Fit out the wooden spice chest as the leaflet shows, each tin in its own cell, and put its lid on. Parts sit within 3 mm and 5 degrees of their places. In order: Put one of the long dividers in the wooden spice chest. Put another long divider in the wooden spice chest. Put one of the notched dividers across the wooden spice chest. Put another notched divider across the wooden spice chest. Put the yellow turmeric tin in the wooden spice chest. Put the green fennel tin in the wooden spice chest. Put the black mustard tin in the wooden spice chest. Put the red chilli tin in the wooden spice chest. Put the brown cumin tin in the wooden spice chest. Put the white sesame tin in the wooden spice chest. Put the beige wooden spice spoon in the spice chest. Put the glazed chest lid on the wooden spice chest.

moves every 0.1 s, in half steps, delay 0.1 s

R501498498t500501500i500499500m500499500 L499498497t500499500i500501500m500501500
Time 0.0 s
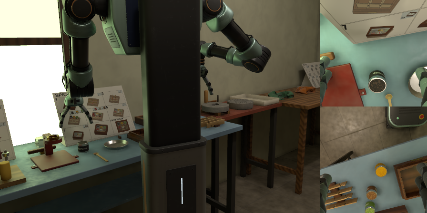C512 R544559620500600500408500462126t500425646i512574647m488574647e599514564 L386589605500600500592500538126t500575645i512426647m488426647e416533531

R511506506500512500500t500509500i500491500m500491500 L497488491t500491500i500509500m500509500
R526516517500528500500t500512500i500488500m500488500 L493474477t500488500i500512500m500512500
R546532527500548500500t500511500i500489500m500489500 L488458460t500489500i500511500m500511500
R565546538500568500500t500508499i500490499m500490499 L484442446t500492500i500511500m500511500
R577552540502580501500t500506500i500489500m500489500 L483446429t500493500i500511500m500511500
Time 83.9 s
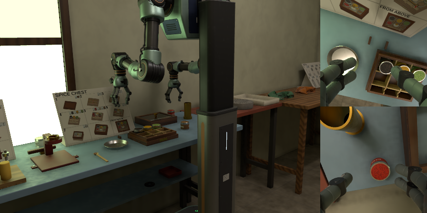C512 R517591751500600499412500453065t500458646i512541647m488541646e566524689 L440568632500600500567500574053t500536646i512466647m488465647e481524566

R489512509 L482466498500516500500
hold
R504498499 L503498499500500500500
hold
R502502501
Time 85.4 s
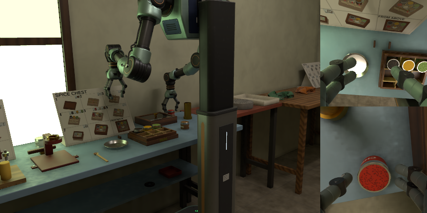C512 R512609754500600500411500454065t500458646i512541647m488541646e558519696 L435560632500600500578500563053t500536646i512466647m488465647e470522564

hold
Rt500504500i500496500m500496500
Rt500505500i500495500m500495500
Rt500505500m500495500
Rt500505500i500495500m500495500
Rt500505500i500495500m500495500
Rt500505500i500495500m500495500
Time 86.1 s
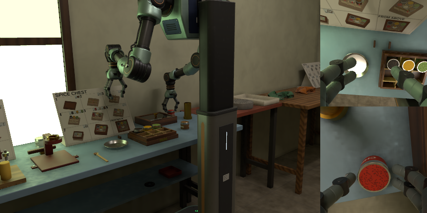C512 R512609754500600500411500454053t500465646i512535647m488535647e558520696 L435560632500600500578500563053t500536646i512466647m488465647e470522564

Rt500505500i500494500m500495500
Rt500505500i500494500m500495500
Rt500501500i500498500m500499500
Rt500505499i500496499m500497499
Rt500510497i500492498m500493498
Rt500515496i500489497m500490498
R502494501
R502474501m500489498
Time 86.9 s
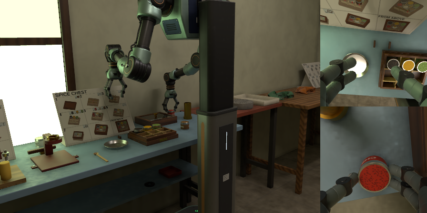C512 R512609754500600500411500454044t500469645i512530647m488530646e558520696 L435560632500600500578500563053t500536646i512466647m488465647e470522564

R503448497
R506424483499502502500m500490498
R509410467
R518424437
R529448411
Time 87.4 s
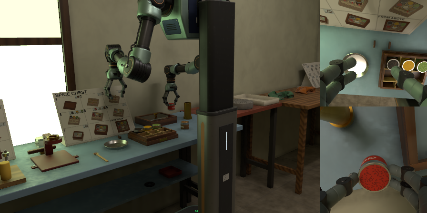C512 R513594751499600500411499455043t500470645i512530647m488530646e563523689 L435560633500600500578500563053t500536646i512466647m488465647e470522564

R540464397
R547474395499502497500
R553486402
R562498407
R571508410
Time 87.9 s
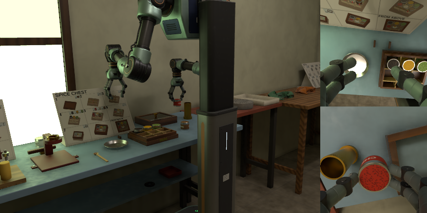C512 R524584725500600500410500456043t500470645i512530647m488530646e573528663 L435560632500600500578500563053t500536646i512466647m488465647e470522564

R577514418500502500500
R581516425
R582516434
R570514447
R552510464
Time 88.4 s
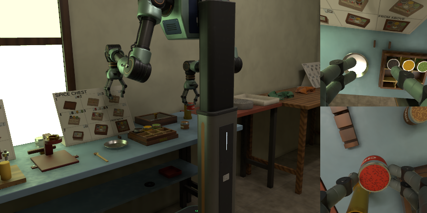C512 R544588704500600500410500456043t500470645i512530647m488530646e592524641 L435560632500600500578500563053t500536646i512466647m488465647e470522564

R526504483498502499500
hold
hold
hold
hold
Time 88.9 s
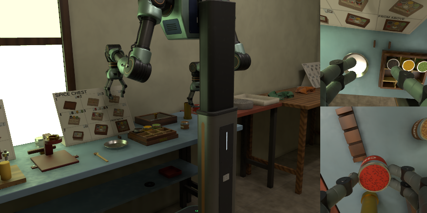C512 R551589699500600500410500457043t500470645i512530647m488530646e600521637 L435560632500600500578500563053t500536646i512466647m488465647e470522564

B500504499
B499512498
B498522496
B497530495
B496537493
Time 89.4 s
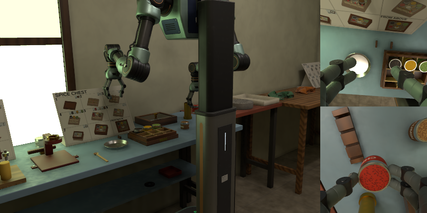C512 R549590696500600499409499458043t500470645i512530647m488530646e596521634 L433560631499600499578501563053t500536646i512466647m488465647e467522562

R496496494502500501500 B496545492
B495551490
B495556489
B495560489
B495564489
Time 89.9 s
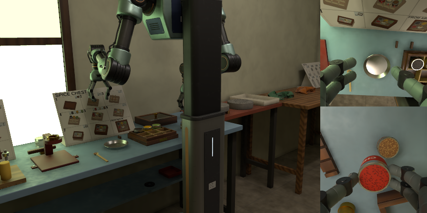C512 R532589678499600500408499461043t500470645i512530647m488530646e579521614 L414560616500600500580500560053t500536646i512466647m488465647e447522546

B494567488
B494569487
B494571486
B494567487
B494566488
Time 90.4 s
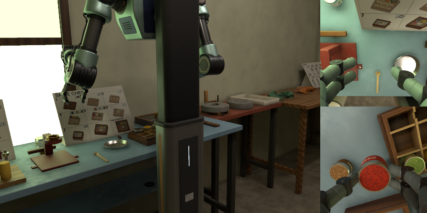C512 R508589653500600500406500465043t500470645i512530647m488530646e551521587 L387560597500600500583500556053t500536646i512466647m488465647e416522526

B494564489
B495559489
B495556489
B496549491
B496543492
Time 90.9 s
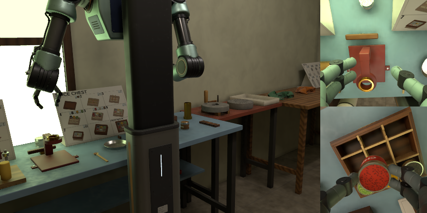C512 R485589631500600500405500469043t500470645i512530647m488530646e525521563 L361560580500600500585500552053t500536646i512466647m488465647e388522508

B497535493
B497527495
B498519497
B499510498
hold
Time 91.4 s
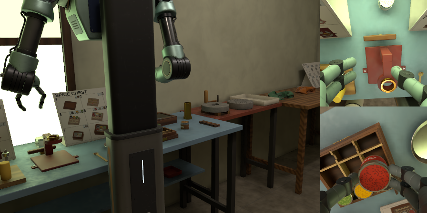C512 R472589620500600500404500471043t500470645i512530647m488530646e512521552 L347560572500600500586500550053t500536646i512466647m488465647e373522500

hold
hold
hold
hold
R499518497
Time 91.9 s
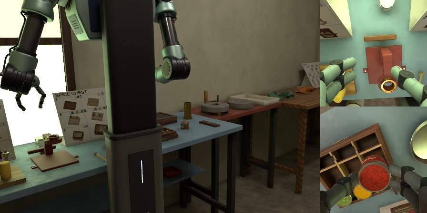C512 R472589620500600500404500472043t500470645i512530647m488530646e511521551 L348560572500600500586500550053t500536646i512466647m488465647e372522499

R499540497
R501552498
R502552501
R502546501
R503542499
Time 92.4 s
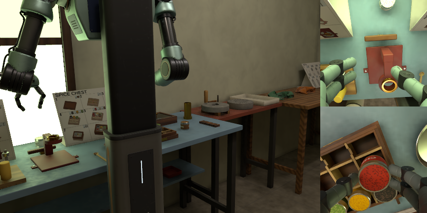C512 R472599620500600500404500472043t500470645i512530647m488530646e510522553 L347560572500600500586500550053t500536646i512466647m488465647e372522499

R501528498
R501518498
hold
hold
hold
